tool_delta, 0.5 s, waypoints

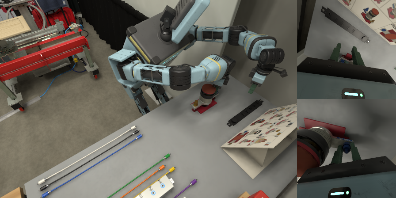R 383 810 735, 0 100 0, 50 0 87, 26. L 525 704 644, 1 100 0, -59 0 -80, 35. Base. Camera 884, -3 77 64, 100 4 0

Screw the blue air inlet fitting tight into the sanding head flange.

R500500478500500501510 L500500500 B500500500
